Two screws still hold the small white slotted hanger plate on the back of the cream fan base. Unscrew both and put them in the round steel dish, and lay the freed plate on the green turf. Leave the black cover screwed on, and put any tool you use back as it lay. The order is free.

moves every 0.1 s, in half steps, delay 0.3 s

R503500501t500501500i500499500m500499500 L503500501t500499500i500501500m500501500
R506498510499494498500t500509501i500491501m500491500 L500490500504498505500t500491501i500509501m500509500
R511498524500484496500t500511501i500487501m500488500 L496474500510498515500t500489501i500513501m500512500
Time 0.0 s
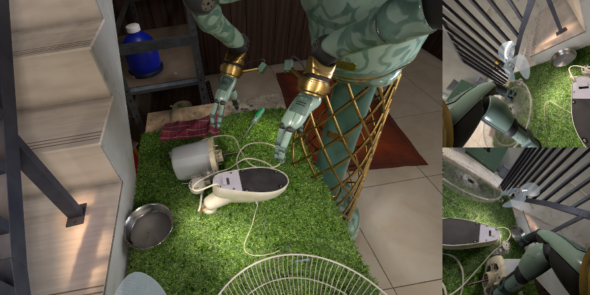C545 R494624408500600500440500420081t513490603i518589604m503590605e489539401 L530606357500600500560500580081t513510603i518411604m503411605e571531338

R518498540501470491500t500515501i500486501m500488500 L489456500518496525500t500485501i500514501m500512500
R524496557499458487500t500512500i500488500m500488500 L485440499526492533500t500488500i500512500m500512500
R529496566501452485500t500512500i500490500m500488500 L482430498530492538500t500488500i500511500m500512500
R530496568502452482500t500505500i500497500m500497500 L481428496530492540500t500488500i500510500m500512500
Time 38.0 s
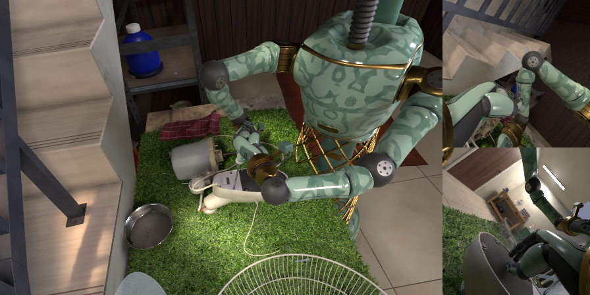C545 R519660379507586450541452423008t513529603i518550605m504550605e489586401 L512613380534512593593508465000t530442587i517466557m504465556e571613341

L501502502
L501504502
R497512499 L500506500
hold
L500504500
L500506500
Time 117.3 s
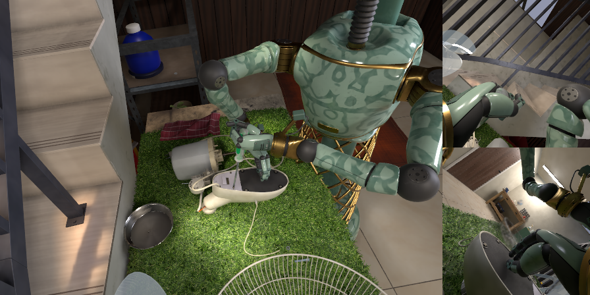C545 R518661378507586450541452423005t514533603i518550605m504550605e489586401 L499611382447494584584509554000t530443588i516469553m504468551e587613329

L520512503488562496500e468510523
R496514501 L524510501486580497500e437466514
L527500498487580501500
Rt498475503 L524498495489568500500
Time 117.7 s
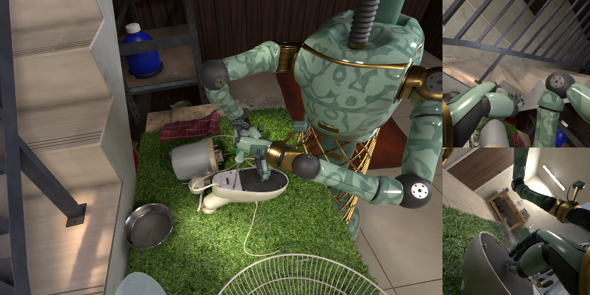C545 R519661378506586449542452423006t513531603i518550605m504550605e489586401 L504613382478503598597507522000t530443588i516469553m505468551e587624336

L520500497492546501500
L511500500496520501500
L503500501
hold
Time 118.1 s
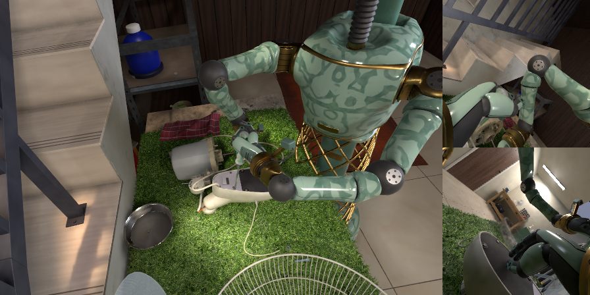C545 R518661378507586450541452423005t514532603i518550605m504550605e489586401 L511613381531510594595506468000t530443588i516468553m505468551e571613341

hold
Rt498475503 L501498502
L501492502
L501492504
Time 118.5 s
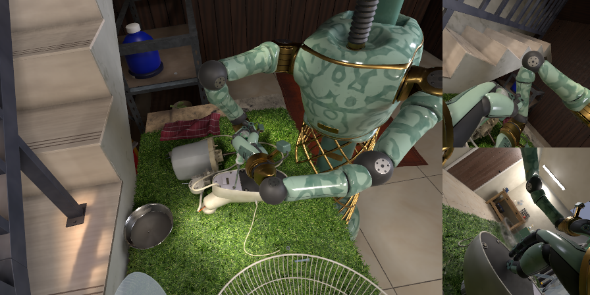C545 R518661378507586450541452423005t513532603i518550605m504550605e489586401 L511613381536511593593506464000t530443588i516468553m505468551e570612341

Rt498476504 L500496504
L500500504
L498502505
hold
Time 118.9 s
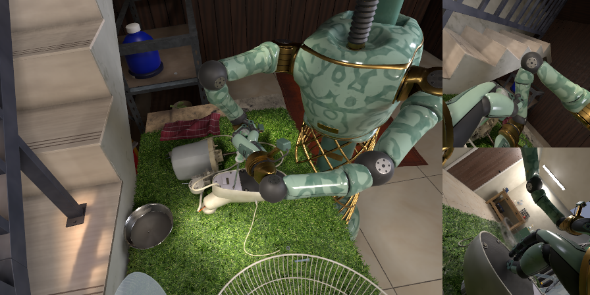C545 R518661378507586450541452423005t513532603i518550605m504550605e489586401 L511612381536511593593506464000t530443588i516469553m505468551e570612341

Rt497476503
Rt497475503
hold
Rt497474503
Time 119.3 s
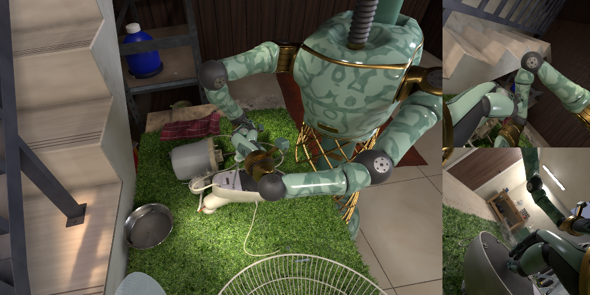C545 R518661378507586450541452423005t513533603i518550605m504550605e489586401 L511612382536511593593506464000t530443588i516469553m505468551e570612342

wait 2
Rt497474503
L503500497
Rt497473503
L502502499
hold
L500504500
L500504500
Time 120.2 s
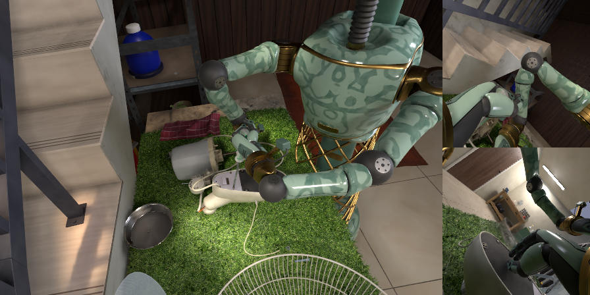C545 R518661378507586450541452423005t513532603i518550605m504550605e489586401 L511612381536511593593506464000t530443588i516469553m505468551e570612341

L501504502
Rt497472503 L501504502
L500504500
L500504500
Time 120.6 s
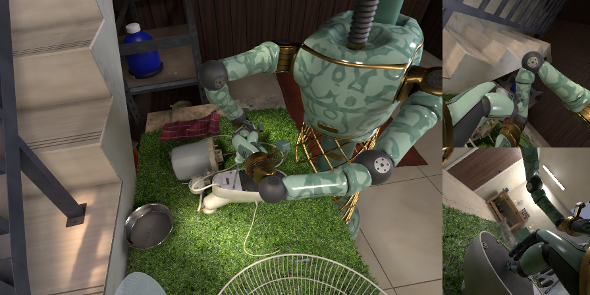C545 R518661378507586450541452423005t513532603i518550605m504550605e489586401 L511613381536511593593507464000t530443588i516469553m505468551e570612342

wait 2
Rt497472502 L498508501
L498512501502498499500
Rt497472502 L490512506504478499500
L479510506510454498500
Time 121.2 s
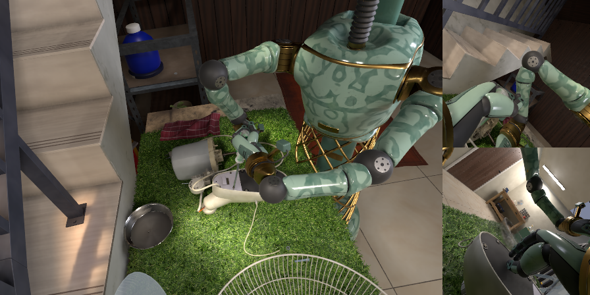C545 R519661378507586449541452423005t513532603i518550605m504550605e489586401 L511613381535512593593507464000t530443588i516469553m505468551e570612342

Rt498473503 L474510506515436499500e579566476
L466508507516422498500e579562487
Rt499475503 L464506501519420499500
L471506496520432501500
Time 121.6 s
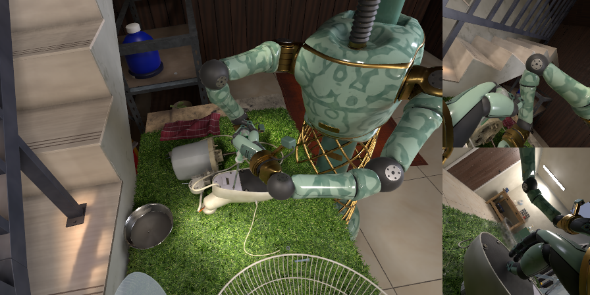C545 R519661378506586449542452423007t512531602i518550605m504550605e489586401 L508613382513510599599509486000t530443588i516469553m505468551e581620337

Rt500476503 L476502494520440503500
Rt500476504 L478504493519442504500e484448480
R494516502t500477504 L476504488519432504500e468486510
R496514501 L471506481520418501500e451522540
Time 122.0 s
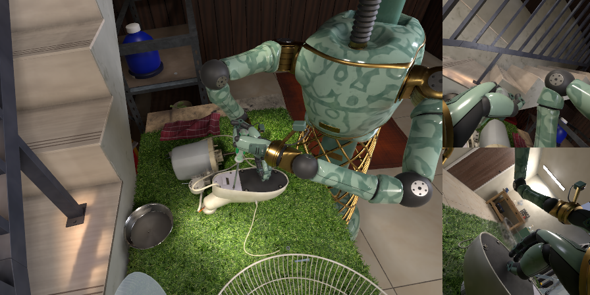C545 R519661378506586449542451423006t512531602i518550605m504550605e489586401 L501612383460500592591510540000t530443588i516469553m505468551e587616330

Rt500476504 L472506472522408502500e439550570
L475508469522400502500e430560602
R496514500 L483508466522404502500
L491510471519420504500
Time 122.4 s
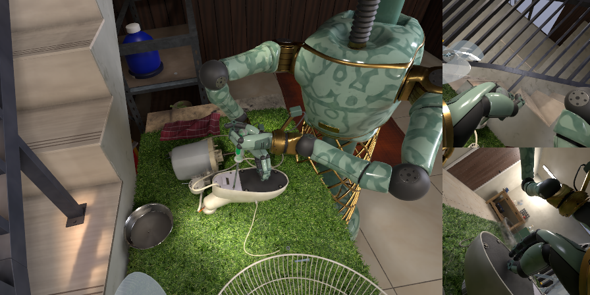C545 R519661379506586449542452423005t512532603i518550605m504550605e489586401 L494610378418489556556506583000t530443588i516469553m505469551e577617337

L499508481513446506500
L498506490508474503500
Rt500475503 L498504494
L500504496503498503500
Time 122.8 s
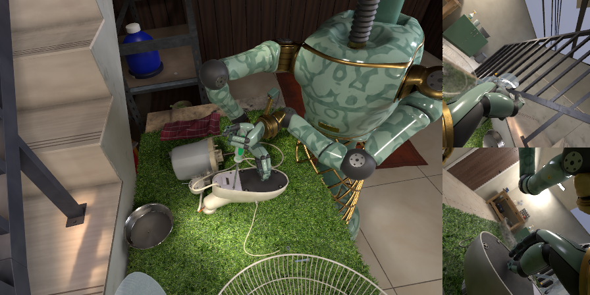C545 R519661379506586449542452423005t512533603i518550605m504550605e489586401 L491609371401485495496495600000t530443588i516469553m505468551e566622357

Rt500474503 L500504496
L499504498
Rt499474504
L501504504499510503500
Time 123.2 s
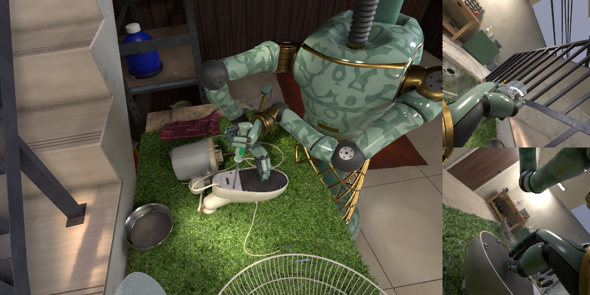C545 R518661378507586449542452423004t513533602i518550605m504550605e489586401 L491609369402484488489493599000t530443588i516469553m505468551e565622358

Rt499475504 L498504511496532500500
R498512501 L499504520491560499500
L507506529485586499500
Rt499474503 L518508531482598498500
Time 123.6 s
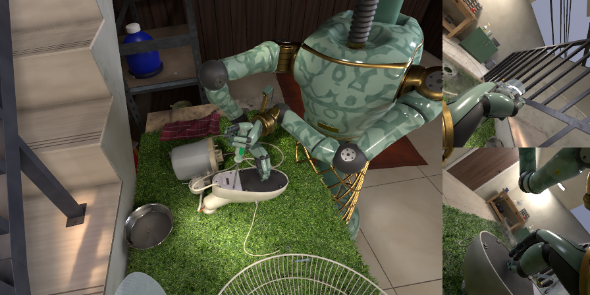C545 R518661379507586449542451423004t513533603i518550605m504550605e489586401 L491609371401485500500494600000t530443588i516469553m505468551e567622354

L523508527484598498500
L528506522487590499500
R498512501t499474503 L527506515489574498500
L522506513489558498500
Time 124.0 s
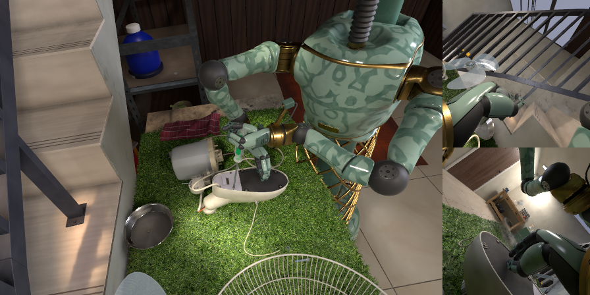C545 R518661378507586449542452423005t513532603i518550605m504550605e489586401 L495610379423490563563505577000t530443588i516468554m505468551e580613333

L519508510489550498500
L515510501490546495500e508578542
Rt498476503 L519512499487558494500e478526528
L527512504486578497500e446478516
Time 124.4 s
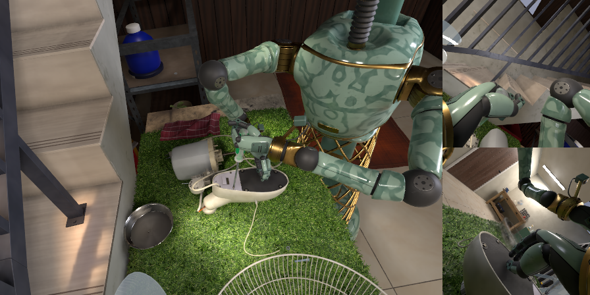C545 R518661378507586450542452423006t513532603i518550605m504550605e489586401 L501611383461497592592509539000t530443588i516469553m505468551e589621332

L525508499489582498500
R494514502t500477503 L523506493491572499500
L519506493494554500500
R496514501 L509504496497530499500
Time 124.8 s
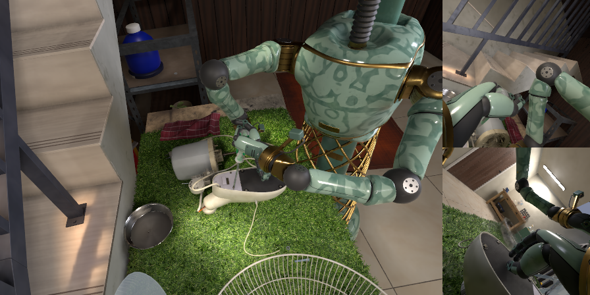C545 R519661378506586449542452423006t512531603i518550605m504550605e489586401 L508613382511509599599508488000t530443588i516468554m505468551e579618337

Rt499477504
hold
hold
Rt499477504 L499508503
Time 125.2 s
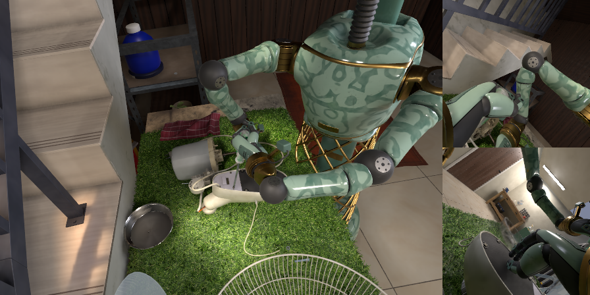C545 R518661378507586449542452423005t513532602i518550605m504550605e489586401 L511613381536512593593507463000t530443588i516468554m505468551e570612342

L496512501502496499500
L490510502506478500500
L479510506510456498500
L473510508515436499500e578564474
R496514500 L471510507517422500500e579562483
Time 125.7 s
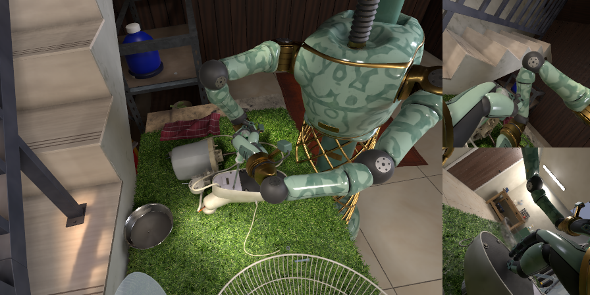C545 R519661379506586449542452423005t513533602i518550605m504550605e489586401 L511613381529511595595508470000t530443588i516468554m505468551e573614340

L467506502519422499500e561534485
Rt501478504 L468506500519432499500
L473504497520442501500
R496516500 L477504496518444502500
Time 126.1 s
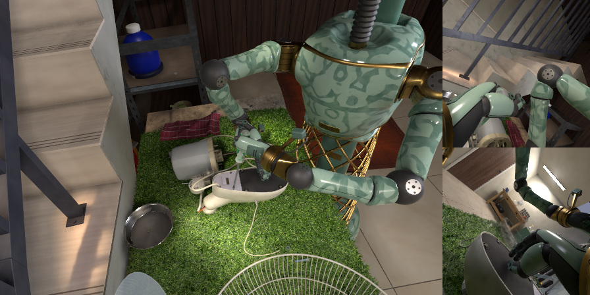C545 R519661379506586449542452423005t512532603i518550605m504550605e489586401 L504612383476503597597511523000t530443588i516469553m505468551e588623334

L476504488520434503500
Rt501477504 L474506482520420503500
Rt501476504 L474508478520408501500
R497512499 L475508469522400500500
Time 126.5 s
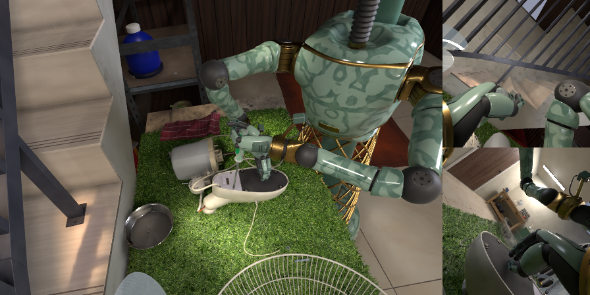C545 R518661379506586449542452423004t513534602i518550605m504550605e489586402 L497610381436492576576508565000t530443588i516469553m505469551e584612330

Rt501476504 L481510467522402500500
Rt501476504 L491512471520418501500
Rt501476504 L495510481513444501500
Rt501475504 L498506490507472502500
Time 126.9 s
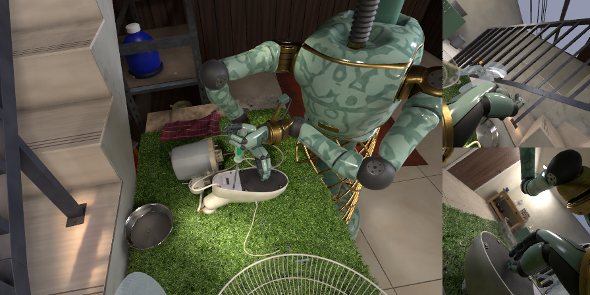C545 R519661379506586449542452423004t512533603i518550605m504550605e489586401 L491609373402484515515497599000t530443588i516469553m505469551e569620348

L499504498503500501500
R497514497 L502504510496528501500
Rt500473503 L506506521490556502500
R499514498 L511506528485582499500
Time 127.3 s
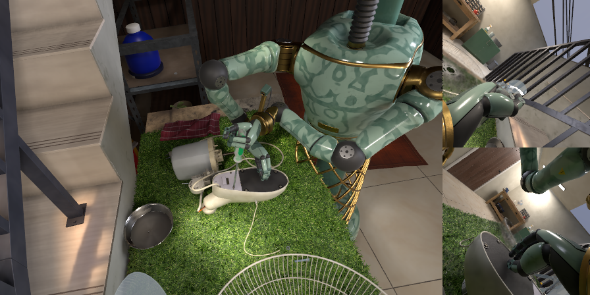C545 R518661379507586449542451423004t513534603i518550605m504550605e489586401 L491609370402485491492492599000t530443588i516469553m505468551e565621357

Rt499472503 L518508530482598498500
R499512498t499472503 L526508529482598498500
Rt499472503 L530508523484592498500
R498514501t499472503 L526508518486574497500
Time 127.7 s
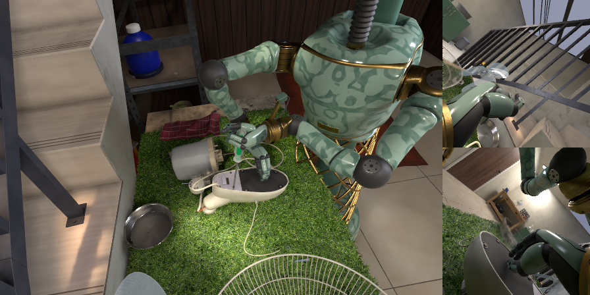C545 R518661378507586449541451423005t513533603i518550605m504550605e489586401 L493609377413486547547502588000t530443588i516469553m505468551e576615337

L523508510489558498500
R498512501 L519508510489550498500e530586529
Rt498472502 L516512502488544496500
L520510501488554496500e485540534
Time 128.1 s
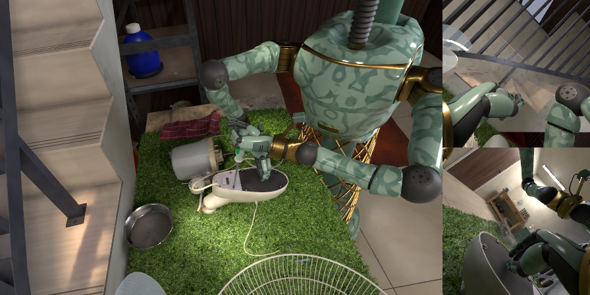C545 R518661378507586449542452423006t513532603i518550605m504550605e489586401 L500610382452494588587508548000t530443588i516469553m505468551e588614329

Rt498473502 L526508501486574497500e452484514
L533502496485584501500e426450513
Rt498474503 L525498493487574501500
Rt498475503 L519500493489558500500
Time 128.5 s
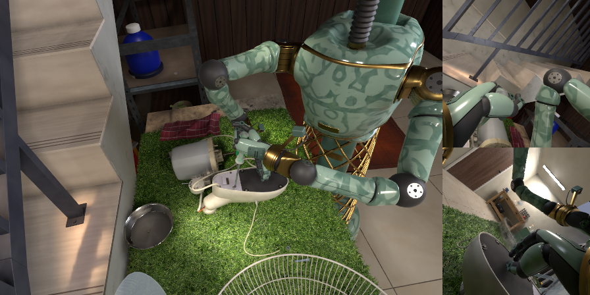C545 R519661378507586450542452423007t513530603i518550605m504550605e489586401 L505613382494504600600507506000t530443588i516469553m505468551e585623336

L515500499492532501500
Rt498475503
Rt498475503
L498502501497502499500
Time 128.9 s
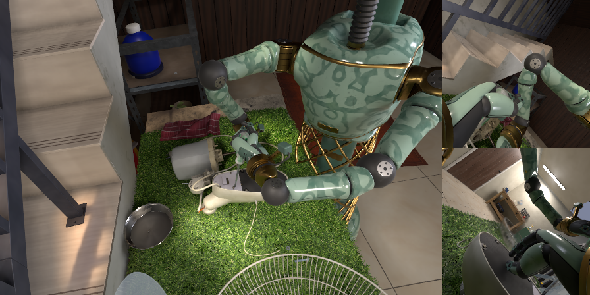C545 R518661378507586450541452423006t513531603i518550605m504550605e489586401 L511613380535510593593507464000t530443588i516469553m505468551e570612341

Rt498476503
L501500502
hold
Rt498477503
